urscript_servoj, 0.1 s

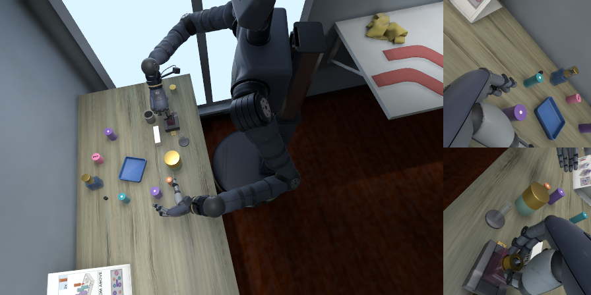R joints 58 26 -72 100 85 -68 -39, 426 24 93, 0 -1 -100, -24 97 -1, 18, tips 15 30 124, 24 62 125, 7 63 125, -9 40 60, -21 40 54. L joints -33 19 48 126 72 -58 61, 373 417 147, 64 -70 -32, -58 -71 40, 96, tips 15 12 123, 21 -106 124, 4 -106 125, -13 -107 122, -28 -104 102. Torso joints 716. Base. Camera 120 673 1107, 5 -43 -90, -100 -4 -3
servoj([1.0151, 0.4506, -1.2615, 1.7428, 1.4810, -1.1795, -0.6869]) # right
rq_move(208) # right
set_thumb([0.015, 0.030, 0.124]) # right
set_index([0.024, 0.062, 0.125]) # right
set_middle([0.007, 0.063, 0.125]) # right
set_ring([-0.009, 0.040, 0.060]) # right
set_little([-0.021, 0.040, 0.054]) # right
servoj([-0.5720, 0.3248, 0.8385, 2.1910, 1.2563, -1.0198, 1.0635]) # left
rq_move(0) # left
set_thumb([0.015, 0.012, 0.123]) # left
set_index([0.021, -0.106, 0.124]) # left
set_middle([0.004, -0.106, 0.125]) # left
set_ring([-0.013, -0.107, 0.122]) # left
set_little([-0.028, -0.104, 0.102]) # left
set_torso([0.716])
set_base([0.000, 0.000, 0.0000])

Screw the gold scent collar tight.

servoj([0.9660, 0.5096, -1.2670, 1.9082, 1.1545, -1.0831, -0.1373]) # right
rq_move(248) # right
set_thumb([0.017, 0.044, 0.120]) # right
set_index([0.023, 0.056, 0.123]) # right
set_middle([0.006, 0.055, 0.122]) # right
set_ring([-0.009, 0.040, 0.058]) # right
set_little([-0.021, 0.041, 0.052]) # right
servoj([-0.5717, 0.3249, 0.8382, 2.1907, 1.2554, -1.0197, 1.0640]) # left
set_base([0.000, 0.000, -0.0002])
